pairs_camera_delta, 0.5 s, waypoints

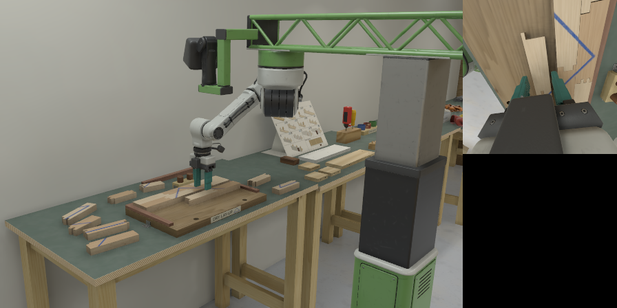R -112 120 1806, -1 97 26, -75 -18 64, 47. Base. Camera 677, 1 -97 -26

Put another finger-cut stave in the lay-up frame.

position x=-71 y=+11 z=-91 rotation rx=+0.3 ry=-34.3 rz=-9.3 grip=+9 | base forward=+0 left=+0 turn_left=+0.0
